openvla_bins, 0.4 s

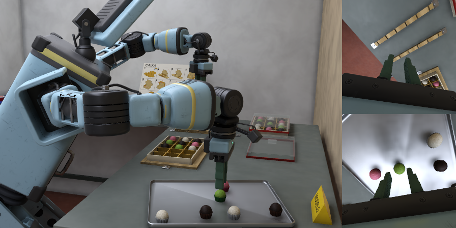R 129 173 1082, -1 98 22, -28 20 -94, 35. L 124 -101 1789, -1 98 22, 48 20 -86, 25. Base. Camera 458, 1 -98 -22

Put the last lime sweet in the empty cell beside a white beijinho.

127 135 129 128 128 128 82 128 128 128 128 128 128 59 128 128 128
